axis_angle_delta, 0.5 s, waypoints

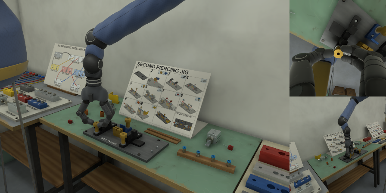R 513 -166 59, 0 -1 -100, 13 -99 1, 17, tips 0 -21 158, 15 17 160, -15 20 160. Base. Camera -317 -604 521, 91 25 -34, 27 -96 2

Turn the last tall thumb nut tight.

position: 0.0 0.0 0.1; rotation: 0.00 0.00 -1.00 53.6; gripper: 0.3; thumb: 0.0 0.6 -0.4; index: 0.0 -0.6 -0.3; middle: 0.0 -0.9 -0.4
base: 0.0 0.0 0.0
